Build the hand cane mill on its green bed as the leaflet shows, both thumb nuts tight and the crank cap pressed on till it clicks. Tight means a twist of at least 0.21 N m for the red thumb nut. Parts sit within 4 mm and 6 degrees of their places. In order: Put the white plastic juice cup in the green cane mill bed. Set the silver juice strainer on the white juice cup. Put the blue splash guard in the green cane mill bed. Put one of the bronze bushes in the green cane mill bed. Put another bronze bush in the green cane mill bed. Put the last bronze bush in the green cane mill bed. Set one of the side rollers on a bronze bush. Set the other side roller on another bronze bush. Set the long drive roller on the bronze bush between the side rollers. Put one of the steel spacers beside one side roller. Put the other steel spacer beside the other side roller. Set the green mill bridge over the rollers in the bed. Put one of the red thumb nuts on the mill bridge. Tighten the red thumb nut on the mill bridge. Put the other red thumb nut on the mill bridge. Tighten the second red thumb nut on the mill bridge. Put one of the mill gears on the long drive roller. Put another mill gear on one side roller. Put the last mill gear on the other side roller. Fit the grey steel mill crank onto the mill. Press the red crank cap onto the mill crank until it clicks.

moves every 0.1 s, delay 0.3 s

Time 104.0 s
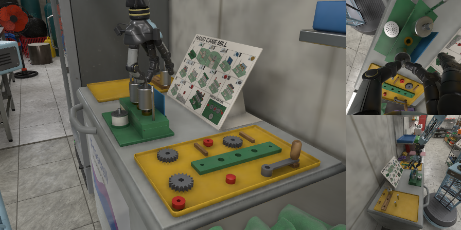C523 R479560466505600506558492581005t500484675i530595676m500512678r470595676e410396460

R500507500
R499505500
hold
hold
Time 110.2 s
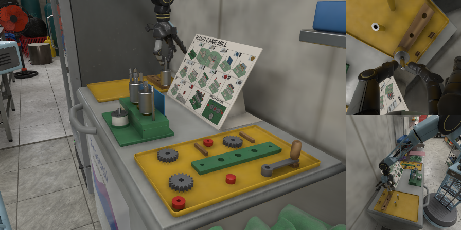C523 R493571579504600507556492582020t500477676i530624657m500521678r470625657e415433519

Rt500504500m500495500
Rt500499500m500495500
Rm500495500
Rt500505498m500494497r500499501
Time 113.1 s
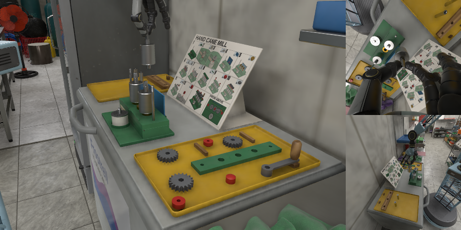C523 R477528497504600508546491588005t500484675i530595677m500512678r470596676e387387462

R496509479499499500500
R498519487
R499524495
R500522499
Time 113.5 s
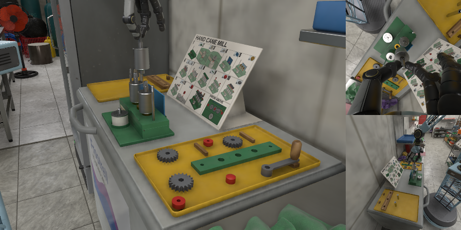C523 R474528481503600508544491590005t500484675i530595677m500512678r470596676e385386457

R500512499
hold
R499497500
hold
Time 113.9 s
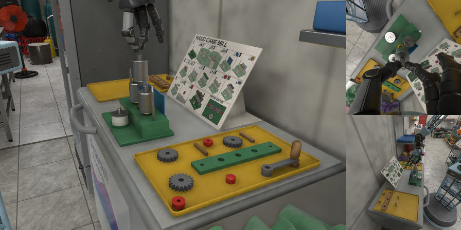C523 R474539478503600507543492590005t500484675i530595677m500512678r470596676e391388460

hold
hold
R499499500
R500501500
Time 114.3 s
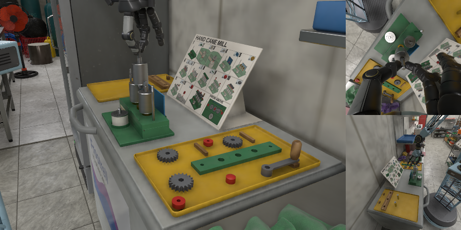C523 R474539478503600507543492590005t500484675i530595677m500512678r470596676e391388460

R500503501
R500503501
R499503501
R499505500
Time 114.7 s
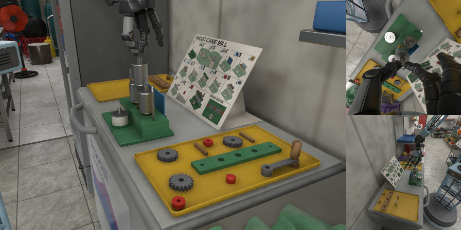C523 R474540479503600507543492590005t500484675i530595677m500512678r470596676e392389461

R499512500
R499520500
R500524500
R500523499
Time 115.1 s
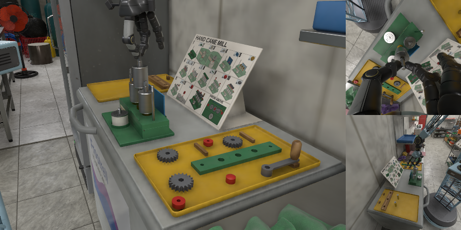C523 R474543479503600507543492590005t500484675i530595677m500512678r470596676e395390462

R500514499
R499506500
R499502500
R499502500
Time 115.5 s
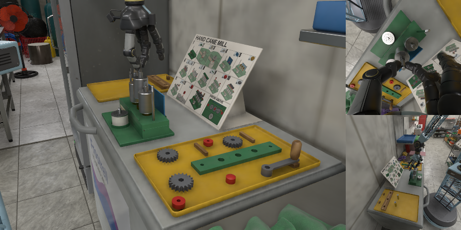C523 R474554479503600507543493590005t500484675i530595677m500512678r470596676e402394465

R500501500
hold
hold
hold
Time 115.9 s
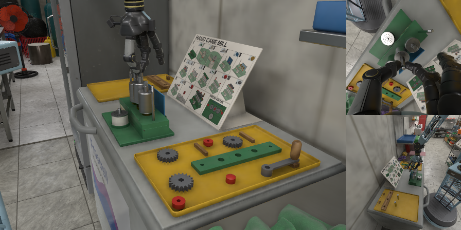C523 R474556479503600507543492590005t500484675i530595677m500512678r470596676e403394466

hold
R500503499
R500508499
R500506500
hold
